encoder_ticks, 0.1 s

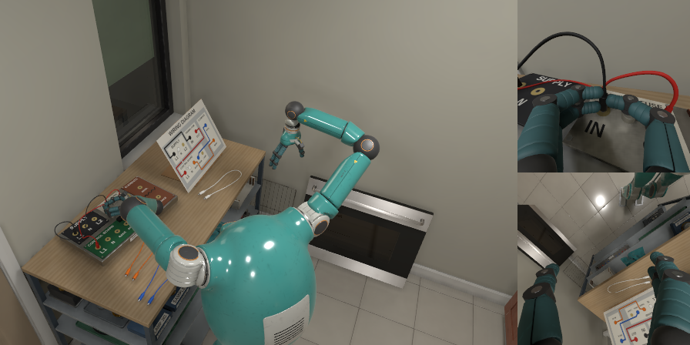R joints 7 127 26 108 -48 96 122, 318 -355 329, 0 0 -100, 0 100 0, 126, tips 0 -75 146, 12 74 147, -12 74 147. L joints 96 32 -124 67 -146 80 44, 692 321 64, 69 69 -20, 70 -71 -2, 4, tips 0 11 130, 12 -9 130, -12 -11 132. Torso joints 478. Base. Camera -722 527 1386, 62 -44 -64, -53 -84 7
2126,3491,2340,3282,1497,3135,3438,126,0,-75,146,12,74,147,-12,74,147,3143,2413,632,2814,383,2960,2549,4,0,11,130,12,-9,130,-12,-11,132,478,0,0,2048

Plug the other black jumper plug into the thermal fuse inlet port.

2127,3493,2341,3281,1498,3136,3438,126,0,-75,146,12,74,147,-12,74,147,3135,2411,631,2817,384,2952,2549,0,0,-7,116,12,4,121,-12,6,121,478,0,0,2048
